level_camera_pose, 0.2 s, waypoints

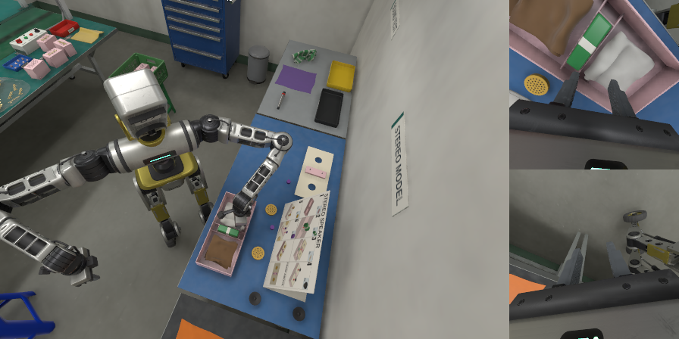R -512 979 146, 0 100 0, -45 0 90, 40. L 7 1046 379, -6 100 -2, -14 1 99, 48. Base. Camera 1932, 7 84 53, 100 -8 0
R372745286500600500455500590040 L502761345494600498486501599048 B500500500

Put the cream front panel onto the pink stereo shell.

L505761347491600497471500596048
